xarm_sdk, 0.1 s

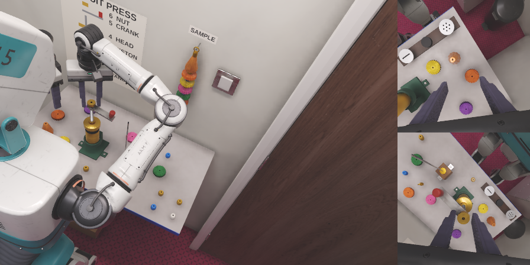R 397 -13 284, 0 0 -100, -60 80 0, 36. L 441 186 148, 0 0 -100, 45 90 0, 72. Base. Camera -226 -420 1091, 65 3 -76, 33 -91 24
right.set_servo_cartesian([396.8, -13.0, 283.8, 179.9, 0.2, -143.2])
right.set_gripper_position(238)
left.set_servo_cartesian([441.2, 185.6, 148.1, -179.9, 0.0, 153.6])
left.set_gripper_position(481)
base.move(0.0, 0.0, 0.0)

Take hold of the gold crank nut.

right.set_servo_cartesian([397.2, -13.2, 283.7, 179.9, 0.2, -142.2])
left.set_servo_cartesian([441.3, 185.5, 148.4, -179.9, 0.0, 153.6])
base.move(-0.1, 0.0, 0.0)
